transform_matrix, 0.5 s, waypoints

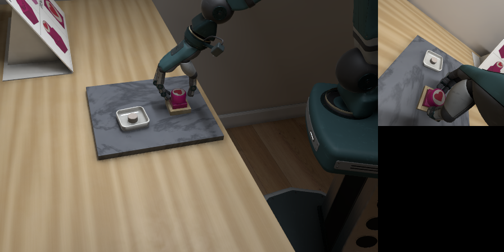R 508 91 63, -16 1 -99, 98 11 -16, 44, tips 16 17 124, 22 76 125, 4 76 125. Camera 418 901 628, 5 -77 -64, -99 -11 5
matrix: -0.105 0.981 -0.163 0.508 0.994 0.109 0.013 0.091 0.030 -0.161 -0.987 0.063; gripper: 0.044; thumb: 0.016 0.017 0.124; index: 0.022 0.076 0.125; middle: 0.004 0.076 0.125

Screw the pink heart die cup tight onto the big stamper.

matrix: -0.736 0.636 0.233 0.506 0.528 0.754 -0.391 0.095 -0.424 -0.164 -0.891 0.063; thumb: 0.015 0.017 0.124
